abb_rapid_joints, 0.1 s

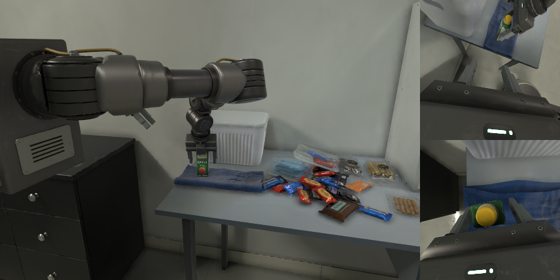R joints 88 39 -107 98 -49 -19 122, 618 -236 779, 42 17 -89, 37 -93 0, 80. L joints 95 21 -99 95 -41 2 -86, 590 -19 912, 20 -63 -75, -95 -31 0, 55. Torso joints 645. Camera -309 -697 1197, 86 40 -31, 41 -91 -2
T_ROB_R: MoveAbsJ [88.1,38.9,-107.3,98.1,-49.1,-19.5,122.1], vmax, fine, tool0;
T_ROB_R: g_MoveTo 79.8;
T_ROB_L: MoveAbsJ [94.8,21.5,-99.0,95.3,-41.2,1.7,-86.4], vmax, fine, tool0;
T_ROB_L: g_MoveTo 54.7;
Set_torso [645.0];

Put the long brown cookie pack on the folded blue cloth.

T_ROB_R: MoveAbsJ [88.9,39.6,-107.0,99.6,-50.2,-19.5,123.0], vmax, fine, tool0;
T_ROB_R: g_MoveTo 81.7;
T_ROB_L: MoveAbsJ [94.9,21.5,-99.0,95.3,-41.2,1.7,-86.4], vmax, fine, tool0;
